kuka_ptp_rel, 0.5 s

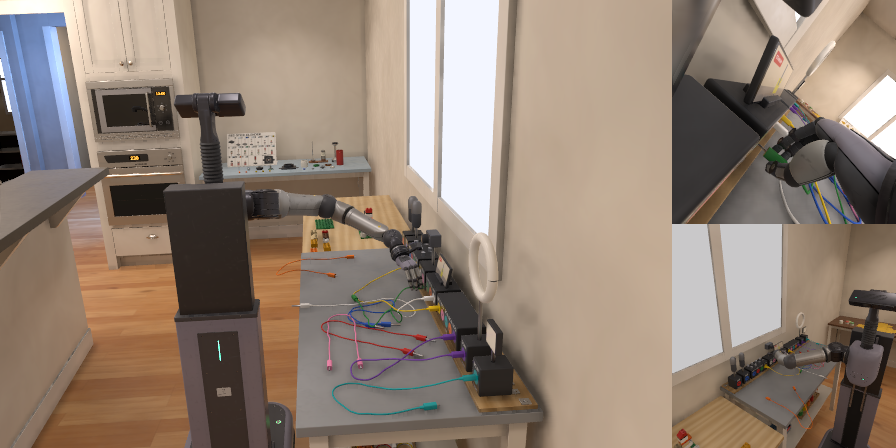R joints 74 45 -63 84 39 -32 88, -81 -661 853, -36 -25 -90, -92 -4 38, 10, tips 13 27 104, 19 51 106, 2 50 106, -11 45 102. Torso joints 749. Base. Camera -1713 -326 1582, 96 -4 -29, -5 -100 -4

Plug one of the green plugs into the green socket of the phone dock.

PTP_REL {A1 -1.71, A2 1.63, A3 0.41, A4 -4.20, A5 -0.57, A6 -1.91, A7 1.03}
GRIP(0.0)
SET_thumb({thumb_x 0.2, thumb_y 4.9, thumb_z -3.0})
SET_index({index_x -0.6, index_y -3.0, index_z -1.9})
SET_middle({middle_x 0.1, middle_y -1.5, middle_z -0.1})
SET_ring({ring_x 0.9, ring_y -1.0, ring_z 0.4})
